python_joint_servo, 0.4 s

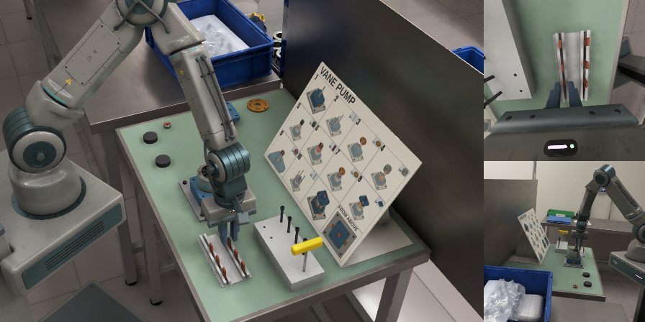R joints 26 40 -44 123 49 37 12, 259 -367 44, 1 1 -100, -89 45 0, 15. Torso joints 509. Base. Camera -439 -954 1047, 60 47 -65, 63 -78 1
arm.servo_j([0.449, 0.700, -0.772, 2.139, 0.855, 0.649, 0.204])
arm.gripper.move(0.015)
torso.move(0.509)
base.move(0.000, 0.000, 0.000)

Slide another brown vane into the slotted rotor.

arm.gripper.move(0.000)
